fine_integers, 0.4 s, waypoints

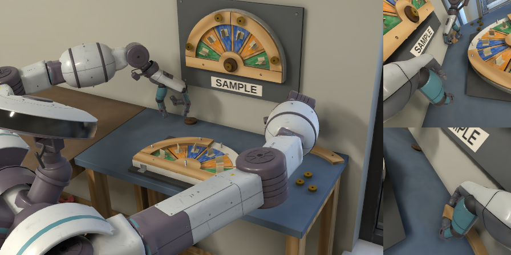R 1002 128 840, 3 3 -100, 50 86 4, 29, tips 24 24 133, 25 92 135, 9 55 93. L 793 445 928, 2 0 -100, -81 59 -2, 29, tips 21 -24 153, 22 -91 154, 9 -55 92. Camera -110 -924 1755, 51 72 -48, 80 -60 -5
100196,12760,83953,8106,30182,616,2890,2424,2416,13304,2453,9220,13505,859,5471,9280,79294,44470,92831,-14152,27871,-156,2860,2120,-2413,15337,2181,-9144,15411,889,-5481,9242

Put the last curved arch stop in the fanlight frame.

100222,12773,83723,8104,30180,615,2377,2419,2824,13287,2553,8720,13505,860,5481,9281,79317,44507,92903,-14225,27879,-194,2954,2110,-2442,15335,2171,-9134,15388,887,-5482,9254
